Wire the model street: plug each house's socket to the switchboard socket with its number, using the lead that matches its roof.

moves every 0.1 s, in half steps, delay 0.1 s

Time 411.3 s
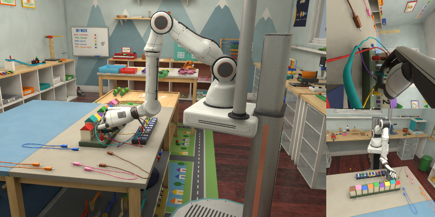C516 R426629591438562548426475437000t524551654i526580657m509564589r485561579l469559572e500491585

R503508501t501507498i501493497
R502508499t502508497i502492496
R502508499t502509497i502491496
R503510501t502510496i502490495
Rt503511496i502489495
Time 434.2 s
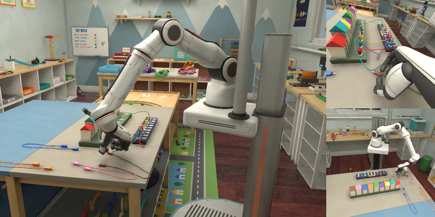C516 R442635544468592523557500582008t525545655i525589657m509561605r486557594l469555585e506501537

hold
hold
hold
R501504513t500501499i500498499
R503506521t500505498i501494498m500500497r500500497l501501498
R503510523499502498500t500502499i500497499m500501500r500500499l501500500
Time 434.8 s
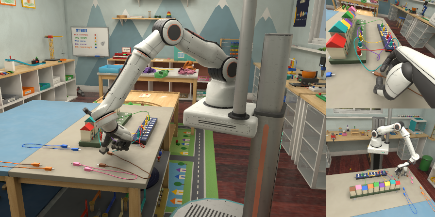C516 R443635546468592523557500582006t525547654i525587656m509561605r486557594l469555584e506500538

R501516517499504498500t500505498i501494498m500500497r500501497l501501497
R501522513t500498501i500502501m500500502r500500501l500500501
R501524506
R499522503
R498520501r500500501
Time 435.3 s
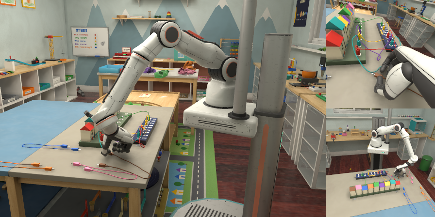C516 R443640548469592523558499581006t525547654i525587657m509561605r486557593l470556584e504503538

R498514501
R501510502
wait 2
R499504503500500500500t499499500i499500500
Rt499499501
Rt499502501i500498501
Rt499504501i500496501
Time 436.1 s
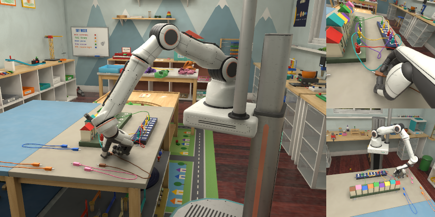C516 R443642548469592523558499581005t525547654i525587656m509561605r486557594l470556584e503505538

R501504502500498500500t500504500i501495500
Rt500504500i501495500
R502504504500500500500t500503500i501495500
R500504504t500500499i500498499
Rt500504497i500495497m500500496r500501497l501500497
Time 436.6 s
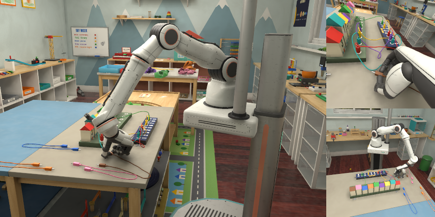C516 R443642548468592523558500581000t525551655i526581657m509561605r486557594l470556584e503504538

R499506503500498500500t501509496i502492495m500499495r500500496l501501496
Rt501510496i502491495r500500496
Rt500508497i501493496m500500495r500500496l501501496
R502502504t501508497i501492496m500500495r500500496
R502498504499502498500r500500496l501501497
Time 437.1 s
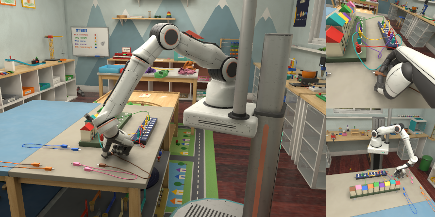C516 R443642548468592523557500582000t525552653i526581656m509561599r486557588l470557579e504504538

R501474506498504496500t501510497i502490496m500500496r500501496l500501497
R501442513495506494500t501506498i501493497m500500496r500501496l500501497
R504410529490514487500t500505498i500494497m500500496r499501496l500501497
R509396551485522481500t501506498i501493497m500501496r499501496l500501497
R515400574481528476500t501507497i502492496l500501497
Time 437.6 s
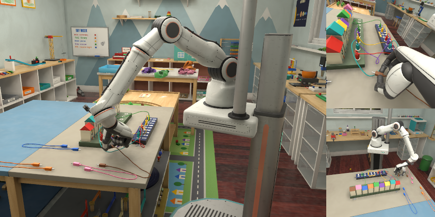C516 R444628552476595520563500577000t525551654i526581656m509561592r486558582l470558575e506492546

R522416593477532473500t501509496i502491495m500502498r500502498
R529436610474534470500t501510496i502490495m500502499
R533452619469536470500r500502499
R537468623468536473500
R540478629468536473500t501510496
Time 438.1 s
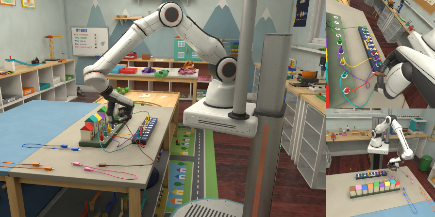C516 R453609577503600498583499555000t525552654i526581656m509564589r486560580l469559572e507482572

R544490629467536475500
R545496631467534480500
R547504630468532482500
R549510629467532484500
R549520629465532485500
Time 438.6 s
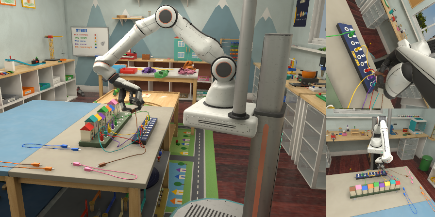C516 R466606608515592463596495527000t525552654i526581656m509564589r486561580l469559572e506487601

R548528628464532488500
R548544623462532488500
R545558611461532491500
R534568586463530495500
R520570555467528499500
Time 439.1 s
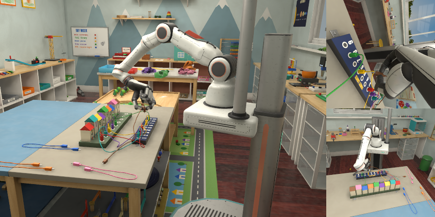C516 R478614638507571430599490499000t525552654i526581656m509564589r486561580l469559572e507513632

R510558526476520500500
R503542512485512500500
R495522504
R495510504500502500500
hold
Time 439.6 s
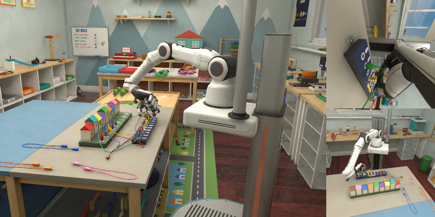C516 R480624642496558418599489487000t525552654i526581656m509564589r486561580l469559572e509527639

Rt501507497i501492496m500500499r499501499
Rt500504499i500495498
R497502503
R496506502499500498500
R494510501497500497500
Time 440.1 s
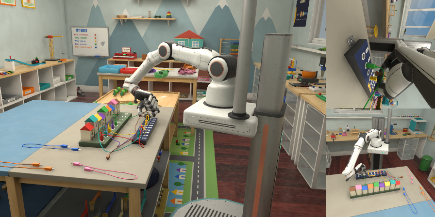C516 R480624642496558419599489487000t524551654i526581657m509564588r485561579l469559572e509527639

R494514501
R495514502497500499500
R497512503
R498510505
R497506508
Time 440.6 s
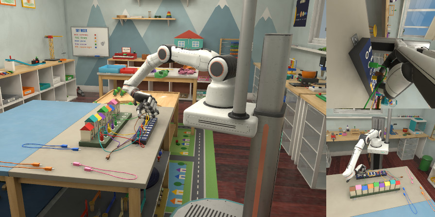C516 R479627641497557418598487487000t524551655i526581657m509564588r485561579l469559572e508531639

R496506511
R496508511t501506497i501493497
R499506512t501505498i501494498
R499504513
R499506513i501494497
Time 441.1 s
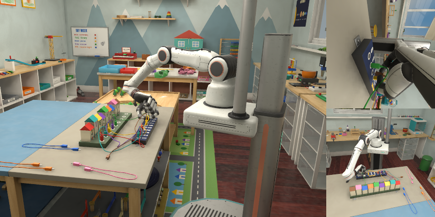C516 R479628643497557418598487487000t524551654i526581657m509564588r485561579l469559572e509533640

Rt501506498
R496506506t501507497i501492496
Rt502508497i502491496
Rt502509496i502490495
R498504505t502510496i502489495
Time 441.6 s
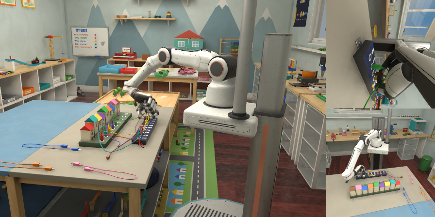C516 R479628643497557418598487487000t524552654i526581657m509564588r485561579l469559572e509534640

Rt502511495i502488494
Rt502514493i503486492m500500501r500500501l500500501
Rt504523488i505477486m500500502
R500504504t505529483i506472481
R501504506499500503500
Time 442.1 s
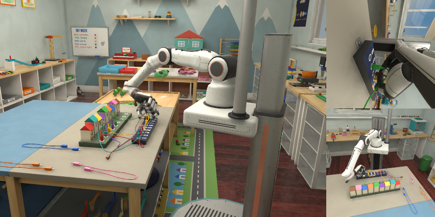C516 R479629643497557418598487487000t524552654i526580657m509564590r486561580l468559573e509534640

R501504506501500506500t505529483m500500499r500500499
R500508504t505529483i506471480
R498510505t505528484i506472481r500501499l501500499
R498514505
R498514505t505529483i506471480
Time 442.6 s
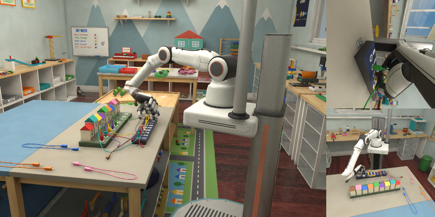C516 R480630643495557418599490487000t523553654i526581657m509564589r486561580l469559572e509533640

R498516505
R498518505t506529483
R497518503
R497518503
R497522503
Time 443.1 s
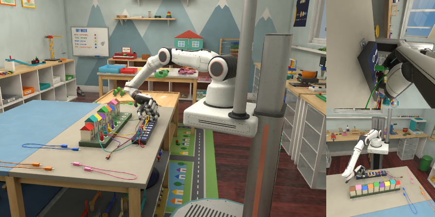C516 R480631644495558418599490487000t521553654i526581657m509563589r486562580l469559572e509535640

R499524503
hold
hold
R500518500
R500514500
hold
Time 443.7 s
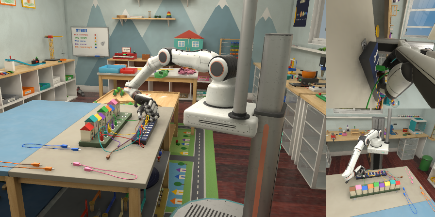C516 R480632644495558419599490487000t519554653i526582658m509563588r486562580l469559572e509535640

hold
R498504501
R498496501
R498496501
R499498503
hold
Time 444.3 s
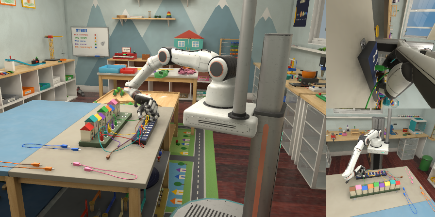C516 R480631643495557418599490487000t521553654i526581658m509563589r486562580l469559572e509534640

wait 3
R497504503
R497506503
R497510503
R497512503
hold
hold
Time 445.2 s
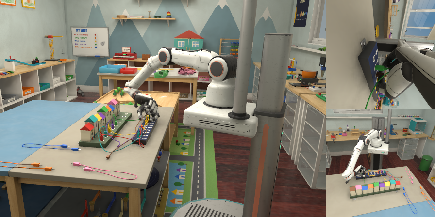C516 R480632643495557418599490487000t521553654i526581658m509563589r486562580l469559572e509535640

R497512503
R497514503
R499516503
R499516503
hold
hold
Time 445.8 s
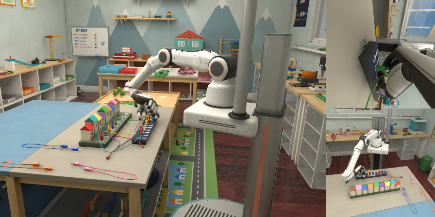C516 R480632644495558419599490487000t520553653i526581658m509563589r486562580l469559572e509535640

R498512501
R498510501
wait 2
R499506503498498501500t508526486i506473482m500500502r500499501l500500501
R499504503t506513493i503486490m500499507r500500504l500500504
Rt505498499i500501497m500497511r500495508l501497509
Rt504492501i499507499m500499509r500498507l501496510
R500502504t503491502i498508500m499501511
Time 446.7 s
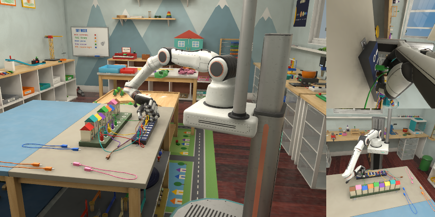C516 R480632643496558418599490488000t524551653i526583656m509561598r486558587l469556580e509535640

R499494507498502501500t501492502i498507501m499501507r500500503l501499504
R500474520499504503500t500497501i499502500m499501508r500500503l501500502
R499452533500504504500t500501500i500499500m500501507r500500503
R500424535498504514500t500501500m500501502r500500503
R501410528492504526500t500501500m500500499
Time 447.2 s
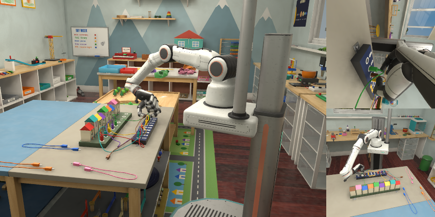C516 R480621648490557418599495485010t525545655i525589657m509562609r486558591l470555584e512526642

R503412521484504538500r500499502
R501422513477502547500m500500498r500499502
R500432504478500554500
R500438500479498555500
R499446494481496555500
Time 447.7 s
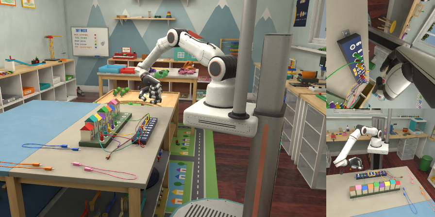C516 R479599650468532411591536481009t525545655i525588657m509562606r486557594l470555584e523506644

R495452489482496554500
R494462481483498556500
R490470474485498555500
R488480464485496555500
R483488453486496557500
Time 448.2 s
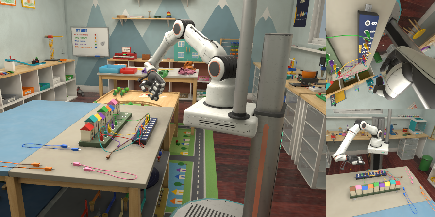C516 R477586642463499407562574475009t525545655i525588657m509562606r486557594l470555584e530497643

R482496445488496556500
R480500441489498555500
R478504435491500554500
R475506430494500555500
R475506428498502555500
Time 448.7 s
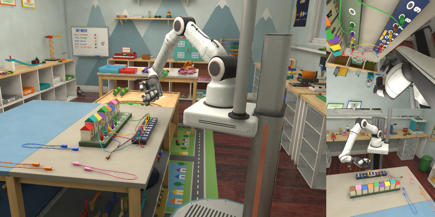C516 R472584625473472408516593467009t525545655i525588657m509562606r486557594l470555584e529493640

R476506425503504556500
R475504424507506556500
R473504420511508554500
R473504420516508552500
R473504420521508552500
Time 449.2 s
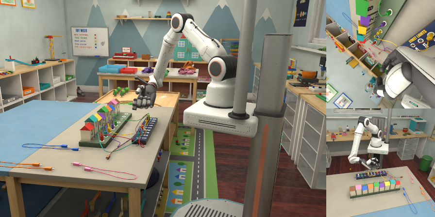C516 R466584603486467406464590474009t525545655i525588657m509562606r486557594l470555584e525489633

R473502420527506551500
R473502420530506548500
R474502422533504544500
R474502422537502543500
R473500424540500541500
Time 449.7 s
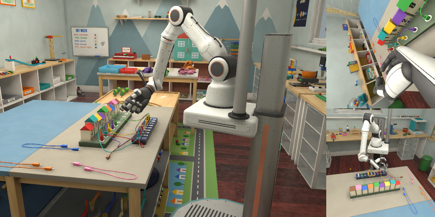C516 R459586581494491401426567498009t525545655i525588657m509562606r486557594l470555584e523480620

R473498424541498539500
R475498424541494539500
R476498425543492538500
R476498425543492538500
R476498425543490538500
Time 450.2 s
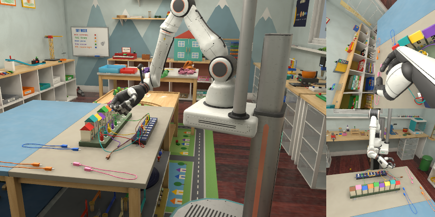C516 R452587561497528404406533513009t525545655i525588657m509562606r486557594l470555584e525470602

R476504425545488537500
R476510427546486534500
R480526435546486530500
R483542442549488526500
R488570457551488521500
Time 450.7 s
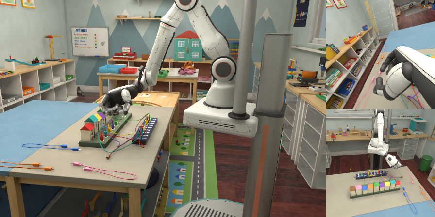C516 R447595544494565424400499506009t525545655i525588657m509562606r486557594l470555584e528465587

R492594473552488514500
R494612485548488505500
R497618493541490499500
R499610498525494493500
R498594501509498491500
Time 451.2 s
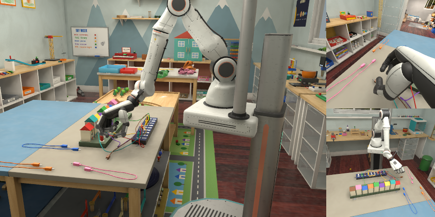C516 R446624541498589453400495494009t525545655i525588657m509562606r486557594l470555584e514474579

R497568503501500493500
R499544503500502496500
R499522503501502497500
R498508501
hold
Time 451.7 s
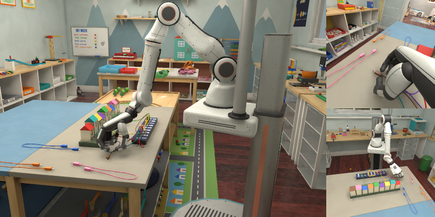C516 R446634541502589454400500494009t525545655i525588657m509562606r486557594l470555584e507482579

hold
R490504498
R480506494t500503499i500497499m500500499r500500499
R477512493497500499500t500501500i500499500m500499500r499500500
R482516495t500503499i500496499m500500499r500500499l500500499
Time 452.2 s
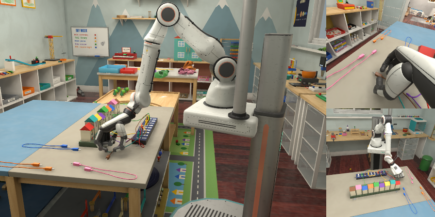C516 R443636539502589454400500494007t525546654i525587656m509562605r486557594l470555584e505483578

R489520500t500499500i500501500m500500501r500500501l500500501
R495524502i500501500r500501500
R499522503t500499500m500500501r500500501l501500501
R502520504
R500514504
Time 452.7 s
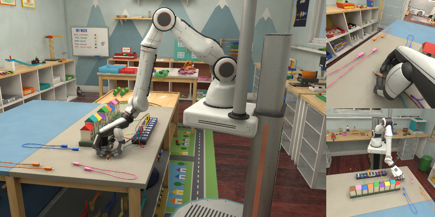C516 R442641539503588453400500494007t525546654i525588656m509562606r486557594l470555585e502488577

R499510503r500500499
R499506503
hold
Rt499500501
hold
Rt499502501i500498501
R499504503500498500500t499504501i500496501
hold
Rt499504500i500495500
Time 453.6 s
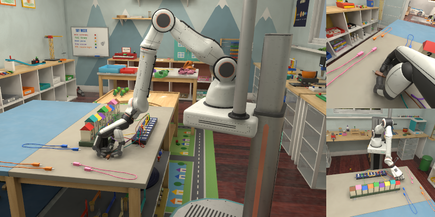C516 R441642539503589454400500494003t525549655i525584657m509562605r486557594l470555585e501489578

Rt499503500i500495500
Ri500495500
Rt500501499i501497499m500500499l500500499
R503506501499498498500t500506497i501493496m500500496r500501496l500500497
Rt501511495i502489494m500499495r500500496l501500496
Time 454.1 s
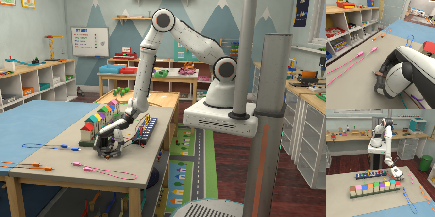C516 R441642539503589454400500494000t525550654i526581657m509561605r486557594l470555584e501489578

R501504502m500500495r500500496l501501496
Rm500500495r500500496l501501496
R501498502i502490495m500500495r500500496l501501496
R501474502500500504500m500500496r500501496
R500444504499500507500t501509497i502491496m500500496r500501496l500501497
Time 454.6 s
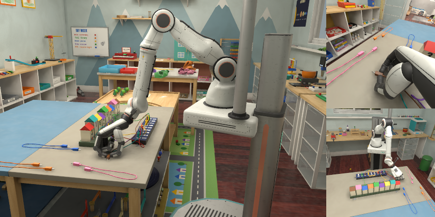C516 R442641539503588453400500493000t525551654i526580656m509561597r486557587l470557578e502487578

R503412516498502510500t501505498i501494498m500500496r500501496l500501497
R508392527499504512500t501506498i501493497m500500496r499501496l500501497
R509382535501502513500t501508497i501492496m500501497r499501497l500501497
R505384541506498513500t501509496i502491495m500501497r499501497
R495388544512490512500t501510496i502490495m500502498r500502498l500501498
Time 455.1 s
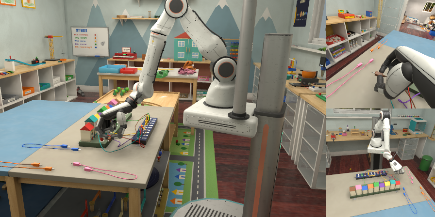C516 R443611546491589455401487495000t524551654i526580657m509562590r486559581l469558573e523467581

R488388547520484511500t502510495i502489494l500501499
R482390552529480511500r500502499
R477390556537480514500
R478394560541482514500
R483396565546486515500
